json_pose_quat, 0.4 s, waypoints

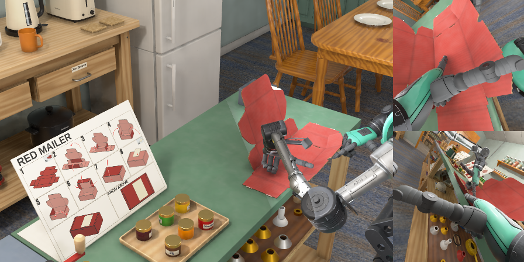R 317 -110 797, 21 29 -93, 44 83 36, 70, tips 122 2 33, 27 142 100, 6 34 82, -9 30 78, -19 30 71. L 459 150 810, -6 22 -97, -29 93 23, 80, tips 122 -1 32, 28 -156 75, 6 -34 80, -8 -30 78, -19 -32 72. Base. Camera -159 1433 1805, 51 -70 -50, -80 -60 1
{"right": {"position": [0.317, -0.110, 0.797], "rotation": [0.067, 0.241, 0.953, 0.171], "gripper": 0.070, "thumb": [0.122, 0.002, 0.033], "index": [0.027, 0.142, 0.100], "middle": [0.006, 0.034, 0.082], "ring": [-0.009, 0.030, 0.078], "little": [-0.019, 0.030, 0.071]}, "left": {"position": [0.459, 0.150, 0.810], "rotation": [0.013, 0.147, -0.982, -0.114], "gripper": 0.080, "thumb": [0.122, -0.001, 0.032], "index": [0.028, -0.156, 0.075], "middle": [0.006, -0.034, 0.080], "ring": [-0.008, -0.030, 0.078], "little": [-0.019, -0.032, 0.072]}, "base": [0.000, 0.000, 0.000]}

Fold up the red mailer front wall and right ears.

{"right": {"position": [0.356, -0.147, 0.812], "rotation": [0.106, 0.152, 0.969, 0.164], "gripper": 0.072, "thumb": [0.122, 0.001, 0.032], "index": [0.024, 0.146, 0.094], "little": [-0.019, 0.033, 0.074]}, "left": {"position": [0.456, 0.154, 0.794], "rotation": [0.024, 0.137, -0.978, -0.156], "gripper": 0.075, "thumb": [0.122, 0.000, 0.031], "index": [0.034, -0.149, 0.089], "middle": [0.005, -0.033, 0.085], "ring": [-0.009, -0.030, 0.078], "little": [-0.017, -0.033, 0.072]}}
